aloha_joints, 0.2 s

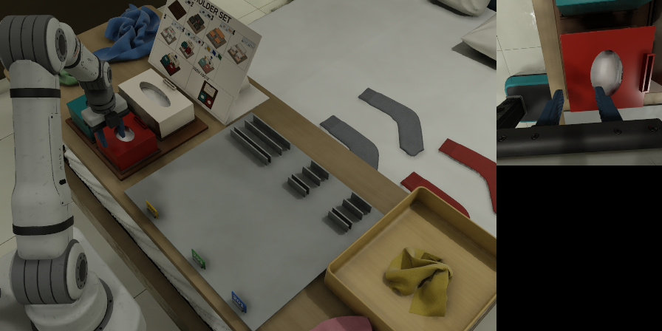R joints -50 36 107 0 37 -41, 390 401 111, 0 0 -100, 100 2 0, 46. Torso joints 537. Camera 32 -579 1145, 43 49 -76, 76 -66 0
[-0.880, 0.628, 1.871, 0.003, 0.638, -0.709, 0.42, 0.537]

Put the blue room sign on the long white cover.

[-0.810, 0.550, 2.012, 0.022, 0.567, -0.796, 0.17, 0.537]
